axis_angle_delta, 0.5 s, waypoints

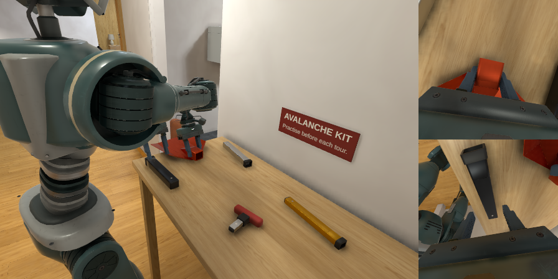R 321 55 91, -9 -42 -90, 98 -21 -1, 62. L 510 39 28, -5 -36 -93, -99 16 0, 47. Base. Camera -174 -610 542, 69 58 -43, 65 -76 2

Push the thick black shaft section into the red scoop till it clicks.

right position: -0.6 -3.0 -7.0; rotation: 0.94 -0.35 0.02 1.1
left position: 0.0 0.1 0.0; rotation: 0.12 -0.69 0.72 0.7; gripper: 3.7
base: 0.0 0.0 0.0
